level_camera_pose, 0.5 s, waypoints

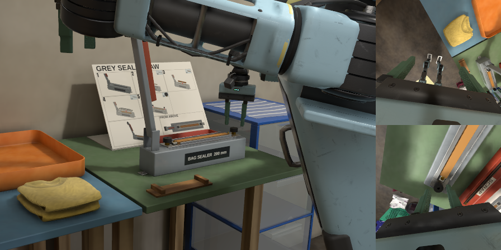R 164 324 1451, -2 100 0, -98 -2 20, 38. L -202 61 883, 0 100 0, 13 0 99, 110. Base. Camera 441, 1 23 97, 100 -4 0
R541581613498600500402498520038 L450515471500600500513500599110 B500500500

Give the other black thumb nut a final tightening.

R541585613498600500402498522038
